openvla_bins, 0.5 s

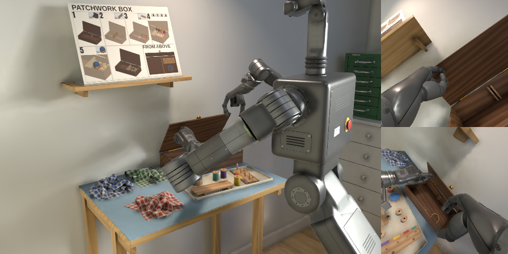R 191 -56 1483, 2 97 26, -83 -13 55, 45, tips 15 17 124, 24 76 125, 6 77 125, -10 40 66, -21 39 59. L -37 69 1508, -36 32 88, 24 94 -25, 0, tips 33 -78 94, 29 -110 121, 5 -40 64, -10 -38 59, -22 -37 55. Base. Camera 604, -2 -97 -26

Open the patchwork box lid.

128 128 128 128 128 128 120 128 128 128 128 128 128 128 128 128 128 128 128 128 128 128 114 111 143 128 128 128 0 128 128 128 128 128 128 128 128 128 128 128 128 128 128 128 128 128 128
